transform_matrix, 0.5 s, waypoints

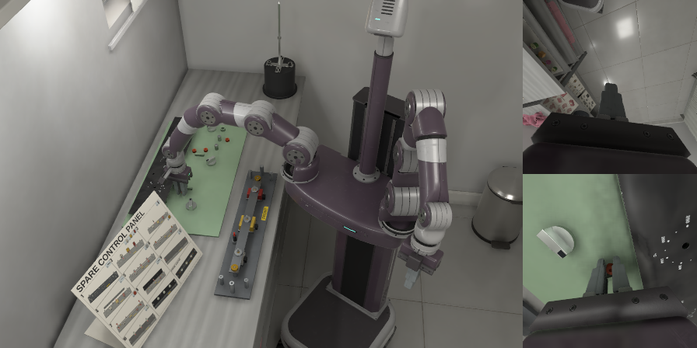R 230 -630 841, -1 1 -100, 34 -94 -1, 14. L 288 330 1143, 22 0 -98, 0 100 0, 0. Base. Camera 1127 557 2309, -55 -47 -69, -63 78 -3
right matrix: 0.940 0.340 -0.006 0.230 0.340 -0.940 0.005 -0.630 -0.004 -0.007 -1.000 0.841; gripper: 0.014
left matrix: -0.976 0.000 0.216 0.288 0.000 1.000 -0.002 0.330 -0.216 -0.002 -0.976 1.143; gripper: 0.000
base: 0.000 0.000 0.000

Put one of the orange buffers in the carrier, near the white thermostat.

right matrix: 0.937 0.348 -0.006 0.241 0.348 -0.937 0.005 -0.602 -0.004 -0.007 -1.000 0.878; gripper: 0.011
left matrix: -0.976 0.000 0.217 0.288 0.000 1.000 -0.002 0.329 -0.217 -0.002 -0.976 1.143
